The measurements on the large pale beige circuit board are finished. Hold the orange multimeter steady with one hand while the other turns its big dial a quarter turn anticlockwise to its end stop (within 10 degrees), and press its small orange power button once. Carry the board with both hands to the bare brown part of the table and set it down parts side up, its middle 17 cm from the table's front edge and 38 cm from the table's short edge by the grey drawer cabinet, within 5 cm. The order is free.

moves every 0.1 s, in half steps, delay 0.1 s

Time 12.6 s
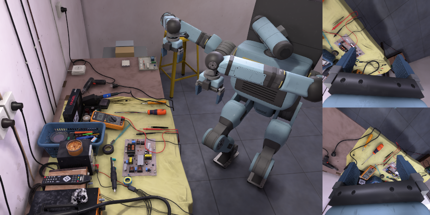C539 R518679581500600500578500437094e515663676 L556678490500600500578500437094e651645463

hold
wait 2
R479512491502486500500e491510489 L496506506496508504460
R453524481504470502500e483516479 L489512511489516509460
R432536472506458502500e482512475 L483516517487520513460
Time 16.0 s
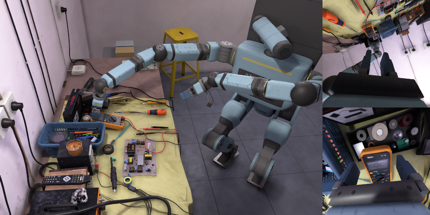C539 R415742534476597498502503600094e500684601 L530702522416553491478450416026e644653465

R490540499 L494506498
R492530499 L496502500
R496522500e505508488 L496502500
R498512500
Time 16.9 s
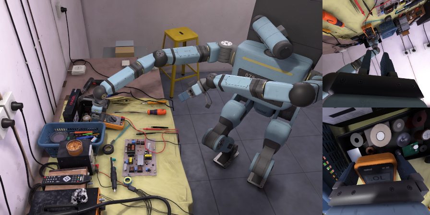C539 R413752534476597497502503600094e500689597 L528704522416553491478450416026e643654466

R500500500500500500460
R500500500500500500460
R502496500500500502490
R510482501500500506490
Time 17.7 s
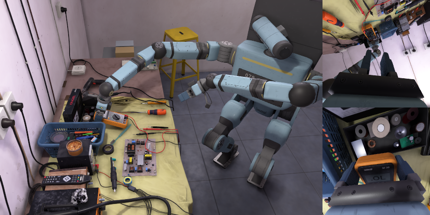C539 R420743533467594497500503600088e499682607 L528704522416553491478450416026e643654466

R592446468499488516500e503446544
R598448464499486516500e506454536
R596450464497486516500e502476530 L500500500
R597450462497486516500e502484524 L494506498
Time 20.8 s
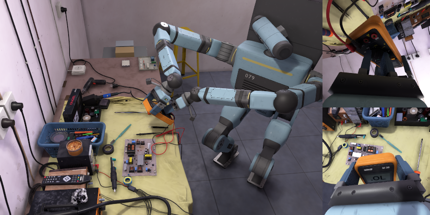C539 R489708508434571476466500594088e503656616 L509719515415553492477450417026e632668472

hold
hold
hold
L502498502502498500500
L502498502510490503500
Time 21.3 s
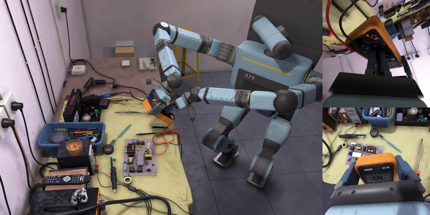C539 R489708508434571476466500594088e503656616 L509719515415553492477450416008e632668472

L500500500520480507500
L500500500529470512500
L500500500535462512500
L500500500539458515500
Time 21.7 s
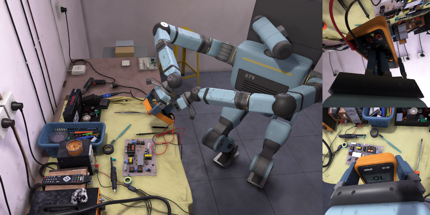C539 R489708508434571476465500594088e503656616 L509719515414550486493462408008e632673470

L500500500541456517500
L500500500543456517500
L500500500543456515500
L500498502543456515500
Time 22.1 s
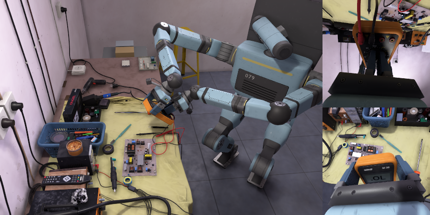C539 R489708508434571476465500594088e503656616 L509719515416547473527493404008e630684471

L500500502543456515500
L500500500541456517500
Re500498500 L500500500541456515500e484506523
L500500500537460512500
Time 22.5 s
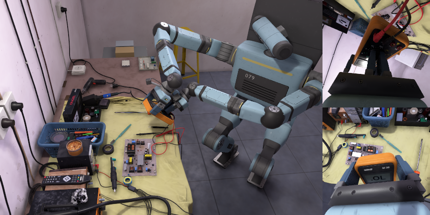C539 R489708508434571475465500594088e503656616 L509719515422548460557528423008e626693475

L500498502529466512500e487492519
Re502496496 L502500500523474510500e491482513
L500498500518482507500
hold
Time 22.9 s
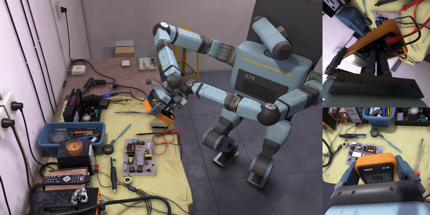C539 R489709508434571475465500594088e503656616 L509719515429553453571550449008e624691479

R500500500498504498500
hold
L502498500504496502500
L502498500504494502514
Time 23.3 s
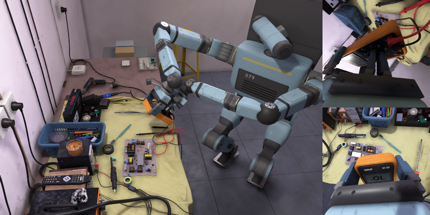C539 R489709508434571476465499594088e503655615 L509719515430553453571551452008e624691480

hold
hold
hold
L504498502
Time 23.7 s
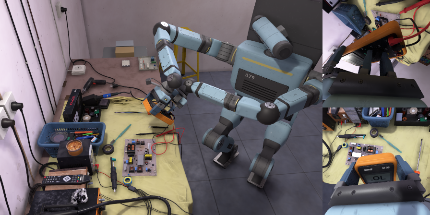C539 R488708508434571476466500594088e503655616 L509719515430553452572552454022e623691480

L516486507500500500500
L529474512
L533470512
L529476510
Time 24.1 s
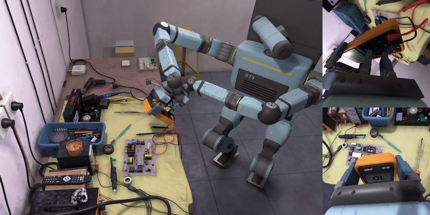C539 R488709508434571476466500594088e503655616 L513716516430553452572552454022e625690478

R502498500 L516486505
hold
hold
hold
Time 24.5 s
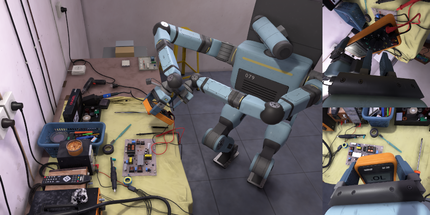C539 R489708508434571476466500594088e503655615 L516713518430553452572552454022e626688476

R480508507500502496500 L499504490514490505500
R455518515501506492500 L495510480529480510500
R432530522503508486500 L492516469541474513500
R420534527503510484500e491524521 L492518465551468515500
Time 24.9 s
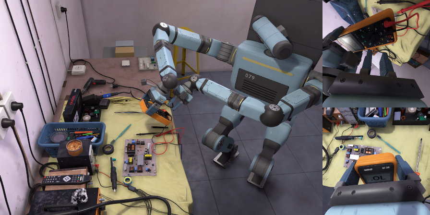C539 R482712510436574478469501595088e503657617 L516715515433557454573561470022e626691476

R414538531501512484500e493522520 L492520461557464518500
R410540532501512482500e491526515 L491522459559462520500e511532485
R410540532503512482500e491528509 L489522459561462520500e513524485
R410540532503512482500e492530501 L489520459561462518500
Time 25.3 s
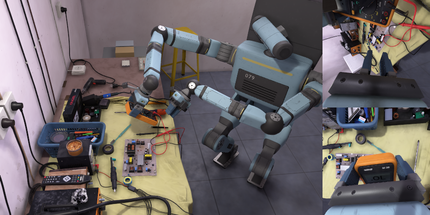C539 R462721517445582485478503597088e501663621 L513719506436567463565573521022e628700473

R410542532501514482500e492532495 L485528457561462518500
R410542532501514482500e495528490 L481534457561462520500
R410542532501512482500e495528482 L477542456561460520500
R412540532501512482500e496532474 L471550454559462518500
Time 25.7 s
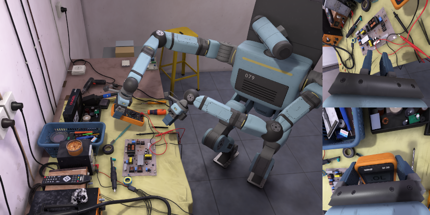C539 R441731524455589491488504599088e499670620 L510726496435573478541558570022e631712472

R414540533503512482500 L467558454559462518500
R418540529503512484500 L465562454557462520500
R428538525501510486500 L469558456551466517500
R441536520501508486500 L474548464541474515500e499516510
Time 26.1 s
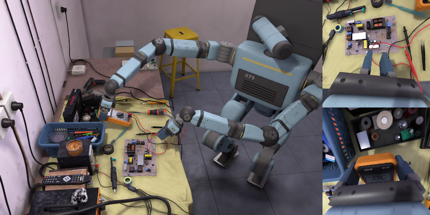C539 R422741532467594496498504600088e498678613 L502739486430571491510522597022e632724477

R457536511501506488500 L480534475531480510500e500500504
R474536502501502490500 L485520481522486507500
R484530501501500492500 L493510492510492505500
R492520499 L498502496502498502500
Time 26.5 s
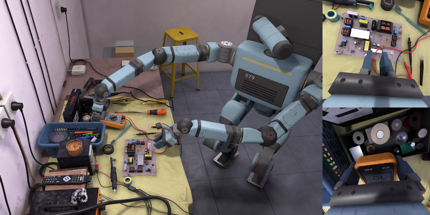C539 R414748534474597497502504600088e499688601 L498746481426567497496501600022e631727479

R498508500500500498500
L502498500
hold
hold
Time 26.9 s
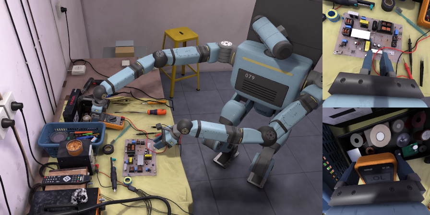C539 R412751534476597497502503600088e500691598 L498746481426567497496500600022e631727480

R500500500500500500510
hold
hold
hold
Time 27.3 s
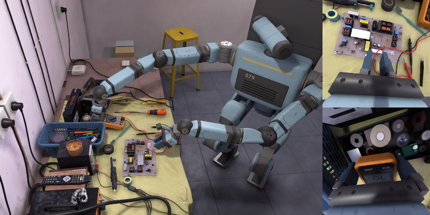C539 R412751534476597497502503600094e500691598 L498746481426567497496500600022e631727480

R502496500
R506478500500500502500
R514458505500500506500
R525460512501502520500e487444571
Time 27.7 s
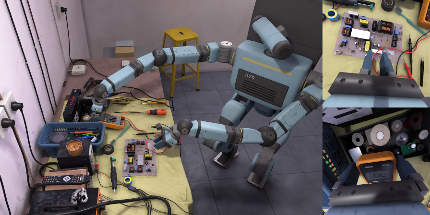C539 R413749534475597497502503600094e500689600 L498746481426567497496500600022e631727480

R533472520502502536500
R537488522501500542500
R533498520499500540500e495488574
R527502514498500532500e497504554
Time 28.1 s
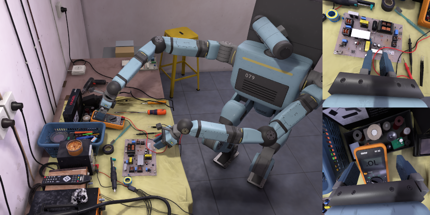C539 R421743538449586498502503600094e498678617 L498746481426567497496500600022e631727480

R519502511498500524500
R510498505
R502498502500500504500
R500502500
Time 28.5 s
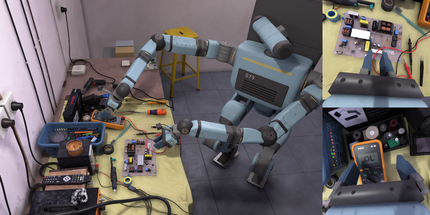C539 R424743540437578498501504600094e498678626 L498746481426567497496500600022e631727480

hold
hold
R500506502502502500500
R500514504504502500500
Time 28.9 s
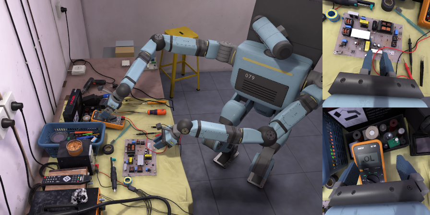C539 R424743540437578498501504600094e498678626 L498746481426567497496500600022e631727480

R498518504
R496516502
R498514500
R498512500
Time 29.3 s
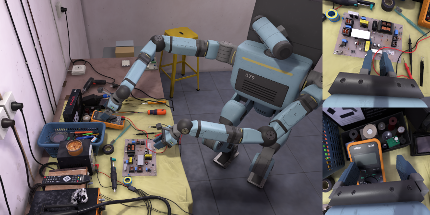C539 R424746541437577500502502600094e497679625 L498746481426567497496500600022e631727480

hold
R496510502
hold
hold
R500502502
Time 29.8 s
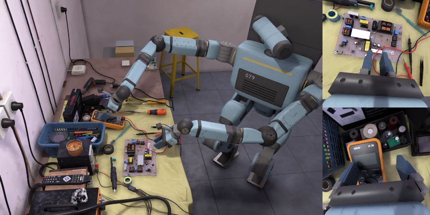C539 R424747541437577499502503600094e497680625 L498746481426567497496500600022e631727480

R502494502
R504482500
R508474501
R506482500
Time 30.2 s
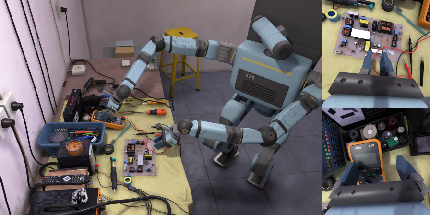C539 R424746541437578499502503600094e497679626 L498746481426567497496500600022e631727480

R500494500
hold
hold
hold
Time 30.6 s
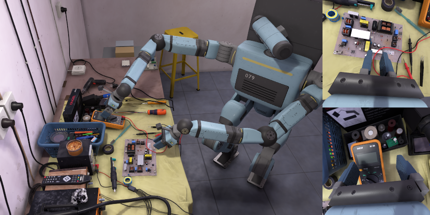C539 R425743541437578500502502600094e498678626 L498746481426567497496500600022e631727480

hold
hold
hold
hold
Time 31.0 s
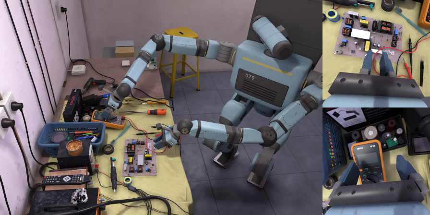C539 R425743541437578500502502600094e498678626 L498746481426567497496500600022e631727480

hold
hold
hold
hold
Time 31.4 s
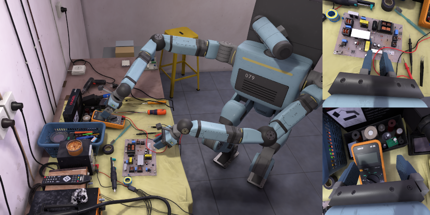C539 R425743541437578500502502600094e498678626 L498746481426567497496500600022e631727480

hold
hold
R524492496500498500460
R553482489500494500460e503482518
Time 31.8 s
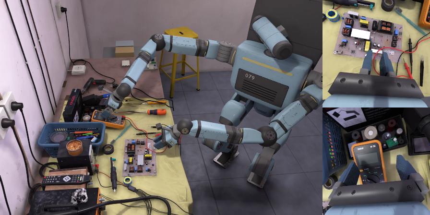C539 R425743541437578500502502600094e498678626 L498746481426567497496500600022e631727480

R577476483500490500460e504476524
R591478480502486500460
R604486473502482500460
R612494465502478498472
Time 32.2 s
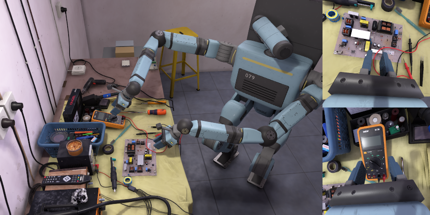C539 R438739538437577496496502600058e498674631 L498746481426567497496500600022e631727480

R617504461502476498500e502488498
R617510459500474498500e501492486
R617512457502474498500e499496482
R615516457502474498500e500494472
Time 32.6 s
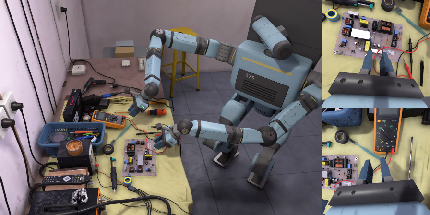C539 R466738529439578485477501597023e499672631 L498746481426567497496500600022e631727480

R611522457502474498500e500494462 L500502500
R603528458500476498500
R585538463500480498500
R562544470500486498500
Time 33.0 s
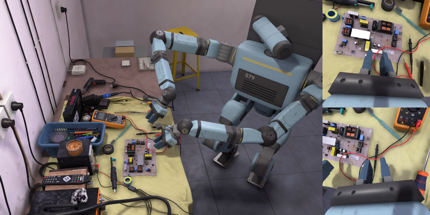C539 R491742519444578474458500591023e498672623 L498746481426567497496500600022e631727480

R540540476500490500500
R525532484500494500500
R512516493
hold
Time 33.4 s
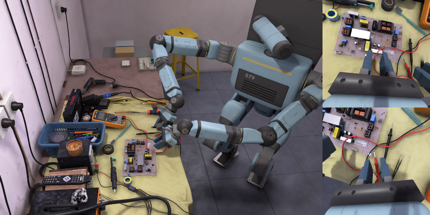C539 R501751514446578470451500587023e498675615 L498746481426567497496500600022e631727480

hold
hold
hold
R498520498
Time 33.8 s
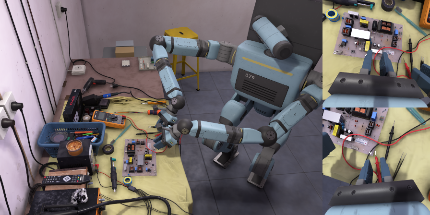C539 R501751513446579470451500587023e498675615 L498746481426567497496500600022e631727480

R498538498e499512488
R500538500e501510484
R502528500e501508490
R500514500e500510494
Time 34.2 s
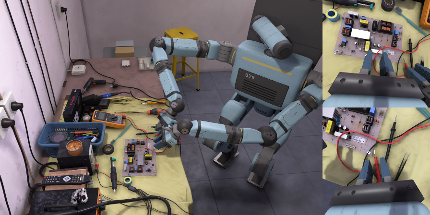C539 R501758513446579470451500587023e498677613 L498747481426567497496500600022e631727480

hold
hold
hold
R500500500500500500478
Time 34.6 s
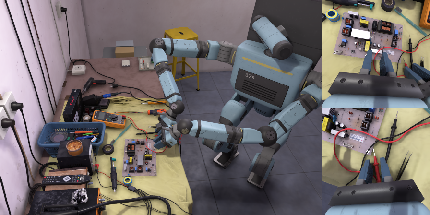C539 R501759513446579470451500587023e498678612 L498746481426567497496500600022e631727480

hold
hold
hold
hold
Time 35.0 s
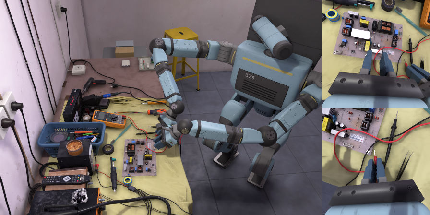C539 R501759513446579470451500587007e498678612 L498746481426567497496500600022e631727480

hold
R500498502500502498500
R495490510500512498500
R489484521500528500500
R482488537502548498500
